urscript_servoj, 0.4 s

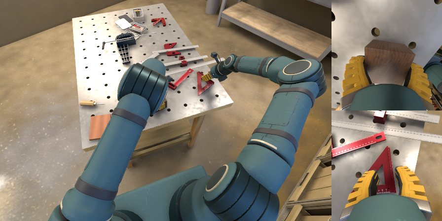R joints 58 61 38 74 -32 25 132, 641 -480 48, 53 22 -82, 38 -93 0, 38. L joints -48 83 -36 70 28 47 116, 574 -147 45, 0 0 -100, -98 -17 0, 74. Torso joints 146. Camera 76 -23 730, 52 -18 -84, -33 -94 0
servoj([1.0202, 1.0680, 0.6572, 1.3000, -0.5614, 0.4435, 2.3076]) # right
rq_move(144) # right
servoj([-0.8386, 1.4443, -0.6317, 1.2184, 0.4956, 0.8200, 2.0203]) # left
rq_move(38) # left
set_torso([0.146])

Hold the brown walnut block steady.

servoj([1.0197, 1.0658, 0.6538, 1.3031, -0.5618, 0.4396, 2.3105]) # right
rq_move(148) # right
servoj([-0.8372, 1.4466, -0.6307, 1.2184, 0.4960, 0.8185, 2.0195]) # left
rq_move(0) # left
